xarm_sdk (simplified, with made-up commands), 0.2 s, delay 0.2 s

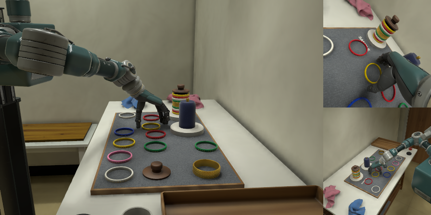R 510 56 35, 3 0 -100, 73 68 2, 86, tips 15 -3 124, 21 97 126, 4 97 125, -12 98 122, -28 98 106. Camera 760 -872 361, -21 94 -27, 98 22 0
arm.set_servo_cartesian([510.5, 56.4, 35.1, 178.9, 1.1, 133.1])
arm.set_gripper_position(759)
arm.move_thumb(14.9, -3.4, 124.1)
arm.move_index(21.0, 97.2, 125.6)
arm.move_middle(4.0, 97.5, 125.3)
arm.move_ring(-12.4, 97.8, 121.7)
arm.move_little(-28.2, 98.1, 105.5)

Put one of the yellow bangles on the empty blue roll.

arm.set_servo_cartesian([511.0, 56.9, 27.8, 178.9, 1.1, 133.2])
arm.move_thumb(15.1, -3.5, 124.1)
arm.move_index(21.0, 97.4, 125.6)
arm.move_middle(4.0, 97.3, 125.3)
arm.move_ring(-12.5, 97.6, 121.7)
